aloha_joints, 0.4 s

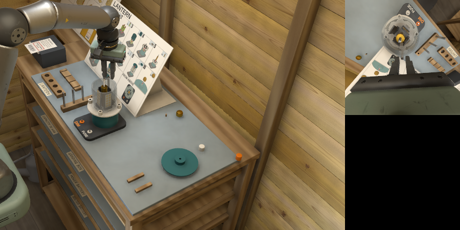R joints -4 18 11 95 -4 67 151, 526 109 190, 0 0 -100, -71 71 0, 16. Torso joints 516. Camera -62 -975 1100, 48 58 -66, 81 -58 8
[-0.067, 0.311, 0.192, 1.660, -0.064, 1.174, 2.631, 0.15, 0.516]

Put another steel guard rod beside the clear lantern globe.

[-0.082, 0.297, 0.191, 1.629, -0.060, 1.222, 2.659, 0.15, 0.516]
